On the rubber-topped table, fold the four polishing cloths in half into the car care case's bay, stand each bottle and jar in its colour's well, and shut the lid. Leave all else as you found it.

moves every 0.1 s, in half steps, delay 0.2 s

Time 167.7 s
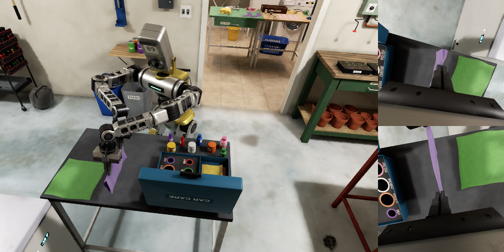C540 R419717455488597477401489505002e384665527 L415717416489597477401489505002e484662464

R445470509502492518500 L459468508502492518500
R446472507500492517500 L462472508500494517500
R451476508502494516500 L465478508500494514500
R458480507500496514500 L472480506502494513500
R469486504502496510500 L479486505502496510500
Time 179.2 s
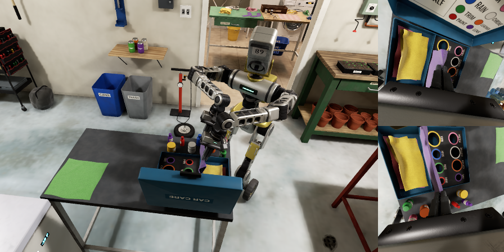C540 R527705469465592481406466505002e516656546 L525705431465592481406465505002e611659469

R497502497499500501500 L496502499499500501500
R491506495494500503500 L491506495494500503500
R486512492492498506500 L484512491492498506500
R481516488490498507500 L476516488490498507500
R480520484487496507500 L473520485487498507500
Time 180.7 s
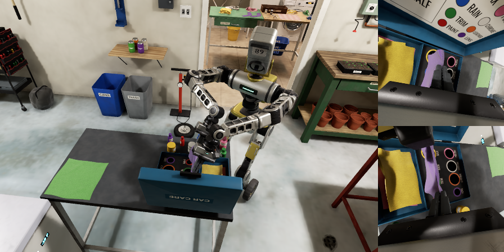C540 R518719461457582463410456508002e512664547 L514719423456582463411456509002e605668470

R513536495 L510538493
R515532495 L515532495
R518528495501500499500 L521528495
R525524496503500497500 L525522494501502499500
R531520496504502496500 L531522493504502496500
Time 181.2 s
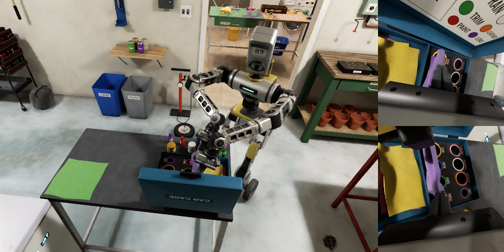C540 R521729459457582462410457509002e513669544 L517729421457582462410456508002e607672468

R535520495504502496500 L535520495504502496500
R538520495504502496500 L537520496505502494500
R537520496506502497500 L537518496505502494500
R537518496507502496500 L537520496505502494500
R537520496507502496500 L537520496504502496500
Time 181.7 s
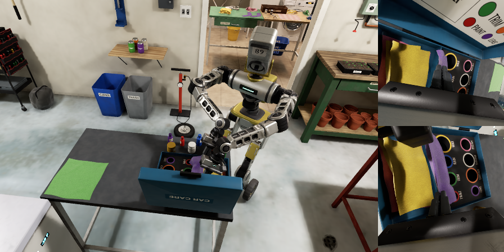C540 R529735458459584465409459509002e518673539 L526735420459584465409459509002e614673464

R537520496507502496500 L537520496507504496500
R537520496507504496500 L537520496508504497500
R537518496507504496500 L537520496508502497500
R535518498506502497500 L534520496507502496500
R531518496506502497500 L531518496507502496500
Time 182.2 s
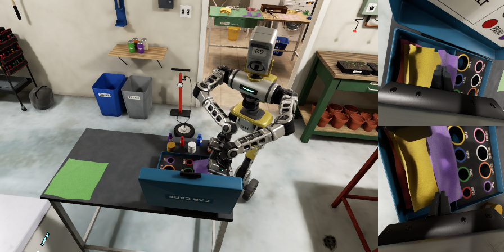C540 R539740457462588471408462509002e525676534 L535740419461588471408462509002e622674460

R528520496506502497500 L528518499507502496500
R527520498504502496500 L527520498506502497500
R525520499504502496500 L525520499503502497500
R524520498504502496500 L525520496503502497500
R524518498 L523518497504502496500
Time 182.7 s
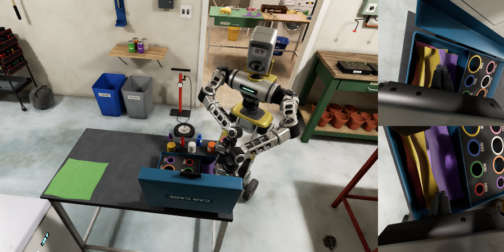C540 R547746456464590477407465509002e532680530 L544746418464590478407465509002e627676458

R520516497503500497500 L518516498
R513512498 L514512500503500497500
R508508500501500499500 L511508500
hold
hold
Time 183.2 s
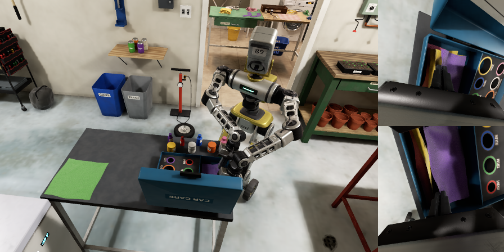C540 R553750456466592480406467509002e537683528 L549750417466592480406467509002e630678457

R500500500
hold
R500500500500500500514 L500500500500500500514
hold
hold
hold
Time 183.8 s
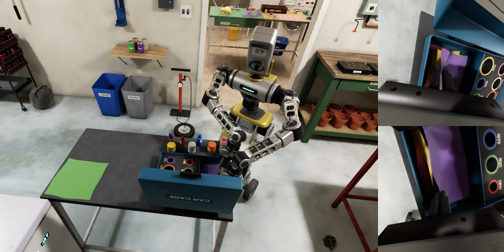C540 R553751456466592480406468509015e538684528 L550751417466592481406468509016e631678457

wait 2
R500498500
R503494500500500500503 L501496501500500500503
R506488503500500500504 L506488503500500500504
R511480505 L510478504
R516472507 L514470505
R517464508 L517464508
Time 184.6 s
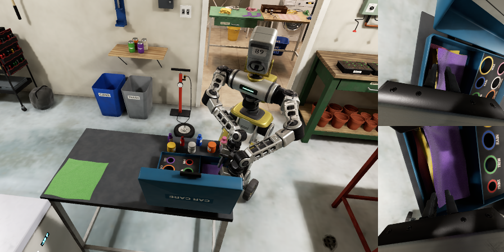C540 R554749456466592480406467509020e538683528 L551749418466592481406468509020e632677457

R516460509500500500504 L517460508500500500504e521470498
R512460508 L513460510e517472500
R509458508500500500505 L509460508500500500505e513474501
R502458507500500497500 L502460507500500497500
R496456507500500494505 L493456507498500496505
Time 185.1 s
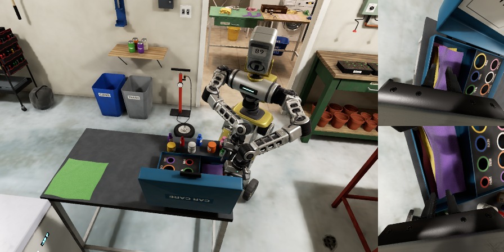C540 R558739458466592480406468509029e537677528 L555739420466592480406468509029e638670456

R486454509498500490500 L483452509497500492500
R480450509494498486505 L480448509495498485505
R475446509492498482500 L476446508492498482500
R472444509494500480506 L472446509494500480506
R469446509494500480500 L471448508492500479500
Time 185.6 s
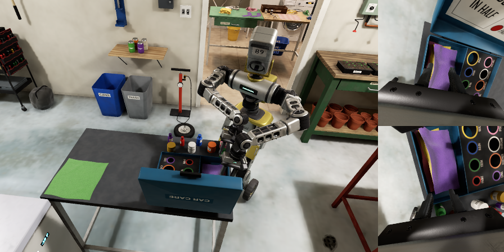C540 R555726460475594477403476509039e530671532 L552726422475594478403476509039e634663458

R471450508492498479505 L471450508492498479505
R473458508494500480500 L473456508492498482500
R478464506494500483505 L476462505494500483505
R483474506495500487500 L483472503495500487500
R487482505497500492500 L489484503497500492500
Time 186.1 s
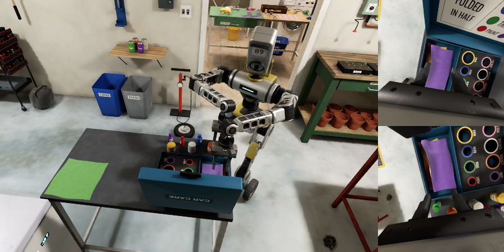C540 R548713463492595471401495510055e518667541 L544713424492595471401494509055e617658466

L494492500
R499498499 L499498499
hold
R500500500
hold
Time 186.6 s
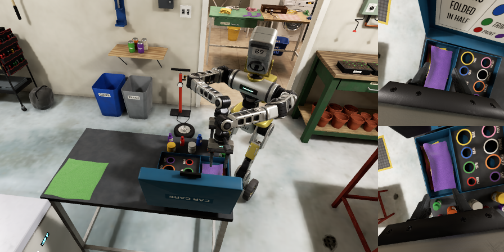C540 R546710463497595469400500509055e514667544 L542710425497595470400500509055e610658470

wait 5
B498500496
B495500488
B492500478
B489500468
R499500501 L497500503 B485501459
B482501451
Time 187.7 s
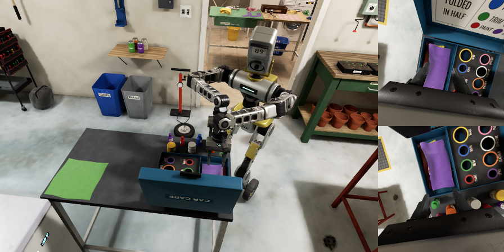C540 R543710467496595469401500513055e514666549 L538710428496595470401499513055e608658472

B479501443
R499500501 B477501436
L499500501 B475502430
B474502426
B472502422
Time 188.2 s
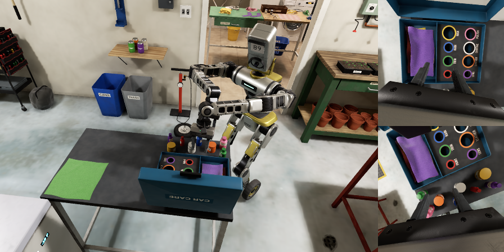C540 R531710490490595471405500532055e518666576 L518710453490595471405500531055e595658482

L499500501 B471502419
B471502418
R501498501 B471502419
R500500500 B472502421
B473502424
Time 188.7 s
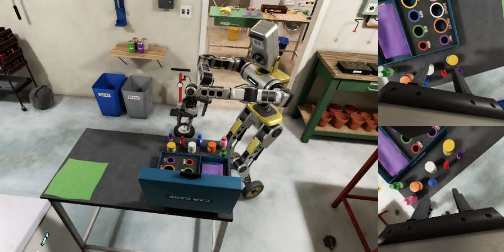C540 R521710528482595475418500558055e534667614 L498710497482595475418500558055e580658502

B474502427
B476502432
L501498499 B478501438
L500500497 B481501446
B483501454
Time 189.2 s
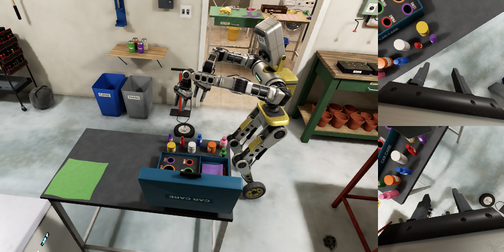C540 R523710566476595481438500578055e559667644 L492710542476595481438500578055e572658525

R500500497 B487501463
L500500497 B490500472
B494500482
R499500499 L500500497 B497500491
R500500497 B502500498
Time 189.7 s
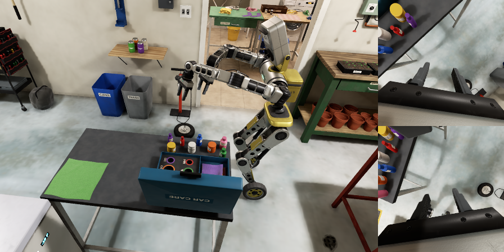C540 R528709586473595485451500587055e576666658 L494709567473595485451500587055e570658537

B508500500
B515500500
L497502500 B521500500
B528500500
B534500499
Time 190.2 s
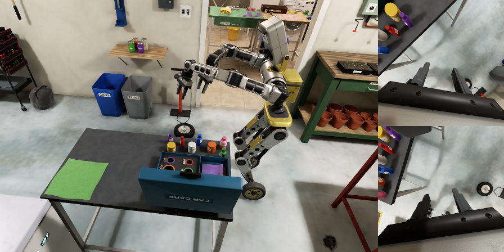C540 R526709588473595485453500588055e575666659 L492709570473595486452499588055e567658539

B540500499
B545500499
B550500499
B555500499
B559500499
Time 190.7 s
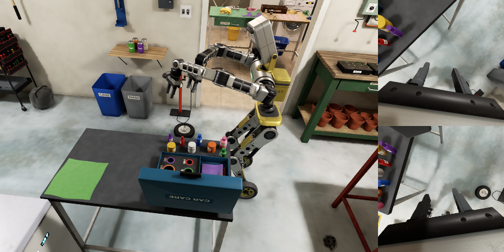C540 R507709590473595485453500588055e556666661 L472709572473595486453499588055e548658540

B563500499
B566500499
B569500499
B571499498
B573499498
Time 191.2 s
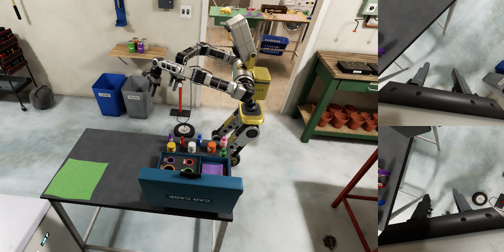C540 R475709593473595486453500588055e524666664 L440709575473595486453499588055e516658544

B573500499
B573500499
B573500499
B573500498
B571500498
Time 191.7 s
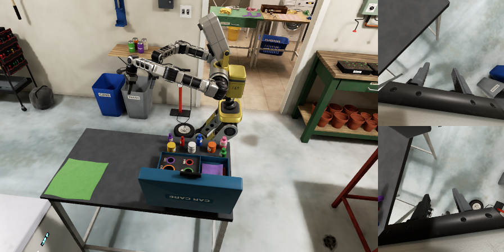C540 R436710598473595486453500589055e486666668 L401710580473595486453500588055e476658548

B569500499
B566500499
B563500499
B559500499
B554500499
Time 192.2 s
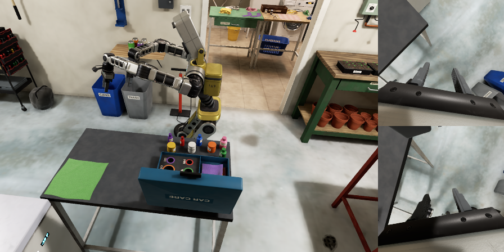C540 R398710602473595486454500589055e448666673 L363710584473595486454500589055e438658552

B549500499
B544500499
B539500499
B534500499
B527500500
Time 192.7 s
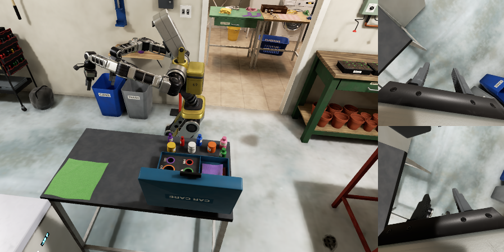C540 R370710606473595486454500589055e420666676 L335710588473595486454500589055e410658555

B521500500
B514500500
B507500500
B503500502
B504500508
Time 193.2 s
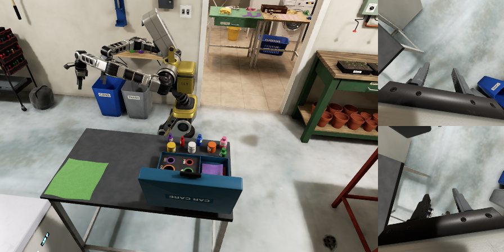C540 R356710607473595486454500589055e407666677 L321710590473595486454500589055e396658557

B509500517
B514500528
R497502497 L498502496 B519501537
B524501545
R500500497 B528501553
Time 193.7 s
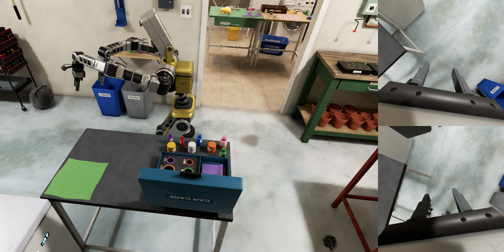C540 R353709602473595485450500587055e400666674 L319709582473595485450500587055e395658553

B531501560
B534502566
R500500497 L501500499 B537503571
R500500497500498500500 B539503576
L500500497 B540503579
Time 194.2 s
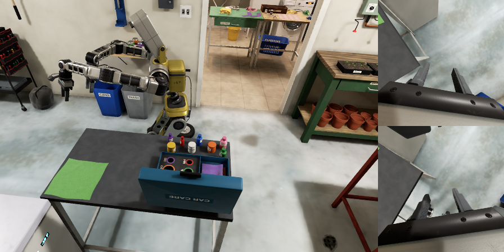C540 R342709575477595480434500575055e373666655 L312709549477595480434500575055e393658536

L501500499 B541503581
B542503582
B542503582
B541503580
B540503578
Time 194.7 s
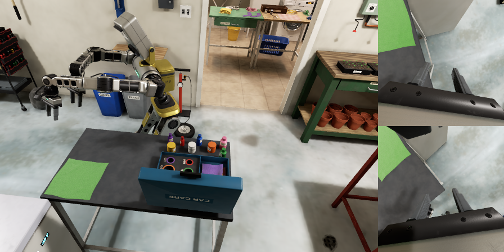C540 R336709533484595474414500551055e343666619 L316710500484595474415499552055e397658511

B538503574
B536503570
B533502564
B529501558
R499500501 B525501551
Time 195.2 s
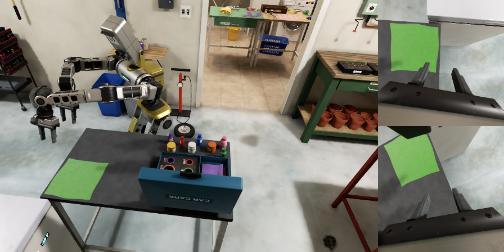C540 R343710493492595470403500525055e325666578 L333710455492595471403499526055e408658489

L499498501 B522501543
B518501534
B513500525
L500500503 B508500515
R499498504500502500500 L497498503 B503500506
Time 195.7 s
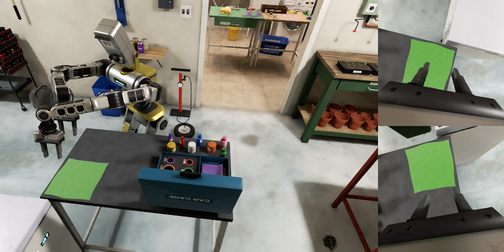C540 R353710470498595469400500507055e320666550 L350710431497595470400499508055e417658478

hold
hold
R500500500
hold
hold
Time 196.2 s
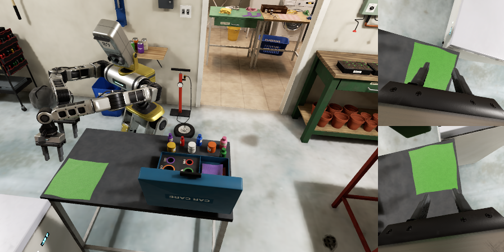C540 R354709467498595469400500505055e319666546 L352709428498595469400499505055e418658476

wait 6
R501506499 L501508499
R506516497 L503516497
R508530494503502500500 L505528494503502500500
R512540490 L505540491
R517550488503502500500 L507552490503502500500
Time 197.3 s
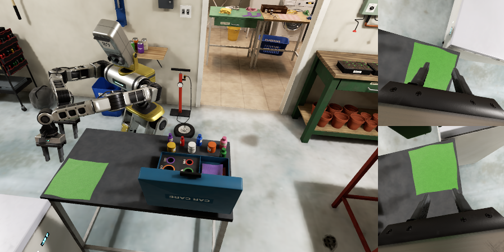C540 R355711466498595469400500505055e319667545 L352711427498595469400500505055e418659476

R517558488503502500500 L508560488504502498500
R518566487503502500500 L508564488504502498500
R521570487504502498500 L508570488503502500500
R519572488 L510572487503502500500
R517572488503502500497 L511572488503502500497
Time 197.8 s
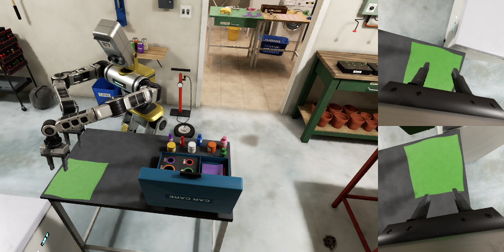C540 R359725463498596472400500507055e323674541 L354725425498596473400500507055e419666473

R517570488503502500497 L508570491503502500497
R512566490503502500500 L508566491503502500500
R510558493 L504558493
R506550497 L501550496
R504542498 L501542499500502500500
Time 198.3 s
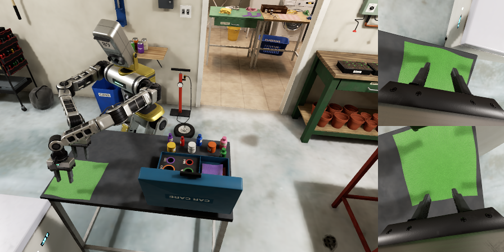C540 R363744460498597475400500509052e330684537 L357744422498597476400500509052e419676472

R501538499 L500538500
R500532500 L500532500500500500500
R499526501 L500526500
R500520500 L500520500
R500514500 L499516501
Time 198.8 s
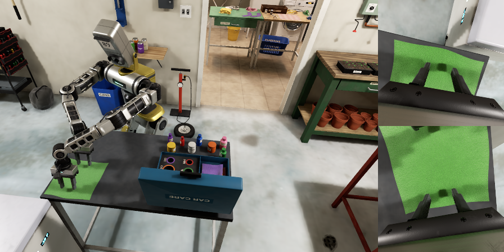C540 R364755460498597476400500509052e332690536 L357755421498597476400500510052e417684472

R500510500 L500510500
R500508500 L500506500
hold
L500506500
hold
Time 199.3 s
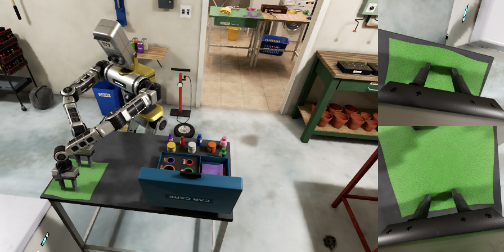C540 R364759460498597475400500509052e333692536 L357759421498597476400500510052e416686473

hold
R500504500503500500490 L500506500501500499490
R500504500503500500490 L500506500501500499490
R500504500500500500500 L501506499500500500500
L503506500
R497504500500502500491 L503506500500500500490
R497504500500502500490
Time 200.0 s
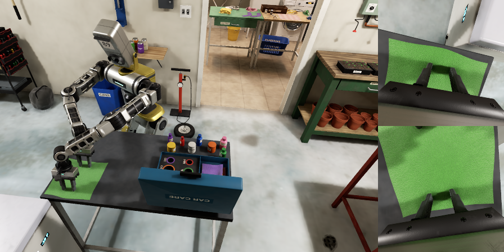C540 R364759460498597476400500509043e333692536 L357759421497597476400500510042e416686473

L500506500501500499504
R500504500500500500504
hold
hold
R499504501503500500490 L500506500500500500490
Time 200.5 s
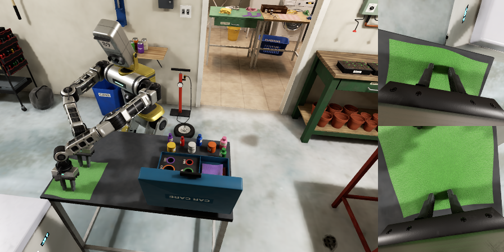C540 R364759460498597475400500510033e333691536 L357759421498597476400500510037e416686473

R499504501503500500490 L500506500500500500490
hold
R500504500500500500500
R500504500500500500490 L501506501500500500490
R499504499500500500490 L501506501500500500490
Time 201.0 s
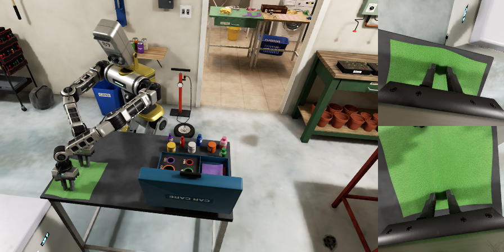C540 R364759460498597476400500509027e333691536 L357759421498597476400500510027e416686473

L501506501501500499503
R499504501500500500504
hold
L500506500
hold
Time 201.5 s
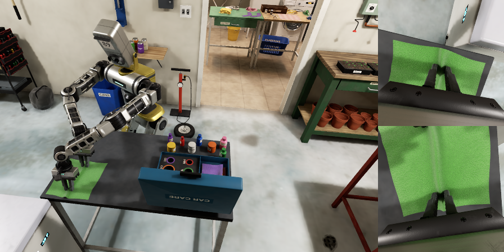C540 R364759460498597475400500509021e333691536 L357759421498597476400500510020e416686473

R499504499501500499490 L500506500500500500490
R499504499503500500490 L500506500500500500490
R500504500501500501490
hold
R499504501500500500504
hold
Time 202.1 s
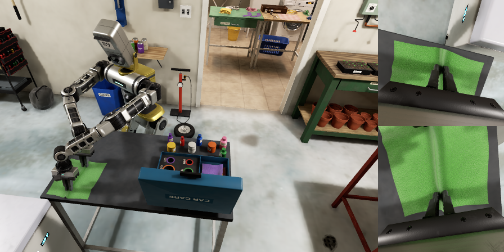C540 R364759460498597476400500509009e333691536 L357759421498597476400500510011e416686473

R500504500500500500494 L501506501500500500494
R500504500500500500494 L501506501500500500494
hold
R497504500501500499495
hold
